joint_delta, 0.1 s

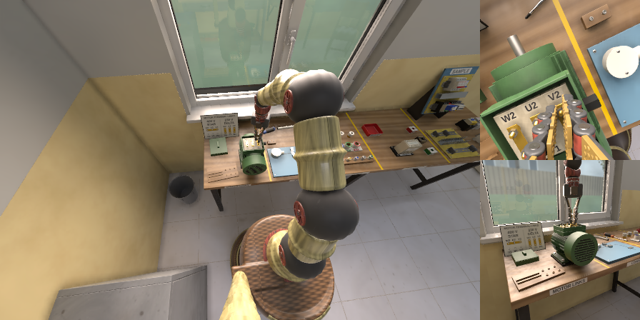R joints -1 19 30 84 0 48 -156, 632 12 204, -1 0 -100, -40 -92 0, 6. Torso joints 254. Camera 47 184 950, 51 -6 -86, -11 -99 0

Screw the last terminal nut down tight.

R501501499499502501678494
